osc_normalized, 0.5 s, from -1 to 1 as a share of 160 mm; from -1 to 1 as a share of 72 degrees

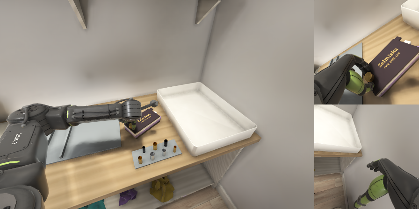R 379 -304 242, 0 0 -100, 100 0 0, 96, tips 15 -12 123, 21 106 124, 4 106 125, -13 107 122, -28 104 102. L 470 329 68, 6 4 -100, -60 -80 -7, 34, tips 15 -22 124, 24 -71 126, 6 -71 126, -10 -40 66, -22 -39 59. Base. Camera 102 33 544, 73 31 -61, 39 -92 0

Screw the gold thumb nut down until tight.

[-0.004, 0.002, 0.002, 0.000, 0.000, 0.000, -1.00, 0.000, 0.000, 0.000, 0.000, 0.000, 0.000, 0.000, 0.000, 0.000, 0.000, 0.000, 0.000, 0.000, 0.000, 0.000, -0.004, 0.002, 0.001, 0.000, 0.000, 0.000, 0.42, -0.002, -0.030, 0.000, -0.007, 0.036, 0.000, 0.000, 0.031, 0.000, 0.000, 0.000, 0.000, 0.000, 0.000, 0.000, 0.000, 0.000, 0.000]
